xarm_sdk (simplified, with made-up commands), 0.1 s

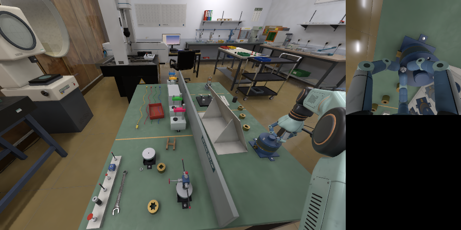R 460 -371 88, 0 0 -100, 12 99 0, 18, tips 0 -17 133, 15 9 133, -15 8 133. Base. Camera 68 207 571, 79 -3 -62, -3 -100 0
arm.set_servo_cartesian([459.6, -370.7, 87.5, 179.8, 0.1, 173.2])
arm.set_gripper_position(109)
arm.move_thumb(0.0, -16.8, 132.6)
arm.move_index(15.4, 8.6, 133.2)
arm.move_middle(-14.7, 8.3, 132.6)
base.move(0.0, 0.0, 0.0)

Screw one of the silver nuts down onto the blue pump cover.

arm.set_servo_cartesian([459.8, -370.7, 87.7, 179.8, 0.1, 173.2])
arm.set_gripper_position(125)
arm.move_thumb(0.0, -18.5, 132.6)
arm.move_index(16.0, 9.4, 132.2)
arm.move_middle(-15.8, 9.2, 132.6)
base.move(0.0, -0.2, 0.0)
